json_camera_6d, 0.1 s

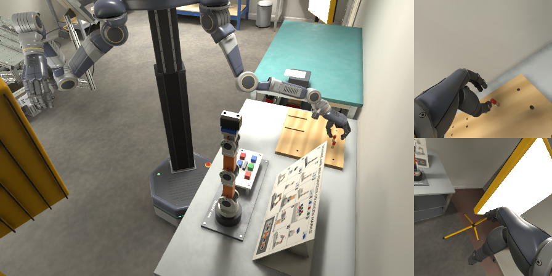R -536 -148 940, 4 74 67, 22 65 -73, 96, tips 15 -12 123, 21 106 124, 4 106 125, -13 107 122, -28 104 102. L 612 -11 1281, 23 78 59, -89 -7 44, 33, tips 16 -23 124, 24 -71 126, 6 -71 125, -10 -40 66, -22 -39 60. Base. Camera 972, -3 -74 -67
{"right": {"position": [-0.536, -0.148, 0.940], "rotation": [0.976, -0.170, 0.136, 0.215, 0.651, -0.728], "gripper": 0.096, "thumb": [0.015, -0.012, 0.123], "index": [0.021, 0.106, 0.124], "middle": [0.004, 0.106, 0.125], "ring": [-0.013, 0.107, 0.122], "little": [-0.028, 0.104, 0.102]}, "left": {"position": [0.612, -0.011, 1.281], "rotation": [-0.388, 0.624, -0.678, -0.893, -0.074, 0.443], "gripper": 0.033, "thumb": [0.016, -0.023, 0.124], "index": [0.024, -0.071, 0.126], "middle": [0.006, -0.071, 0.125], "ring": [-0.010, -0.040, 0.066], "little": [-0.022, -0.039, 0.060]}, "base": [0.000, 0.000, 0.000]}

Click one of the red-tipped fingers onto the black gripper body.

{"right": {"position": [-0.536, -0.148, 0.940], "rotation": [0.976, -0.170, 0.136, 0.215, 0.652, -0.727], "gripper": 0.096, "thumb": [0.015, -0.012, 0.123], "index": [0.021, 0.106, 0.124], "middle": [0.004, 0.106, 0.125], "ring": [-0.013, 0.107, 0.122], "little": [-0.028, 0.104, 0.102]}, "left": {"position": [0.616, -0.005, 1.287], "rotation": [-0.388, 0.629, -0.674, -0.890, -0.067, 0.450], "gripper": 0.033, "thumb": [0.015, -0.023, 0.124], "index": [0.024, -0.070, 0.126], "middle": [0.006, -0.070, 0.125], "ring": [-0.010, -0.040, 0.066], "little": [-0.021, -0.039, 0.060]}, "base": [0.000, 0.000, 0.000]}
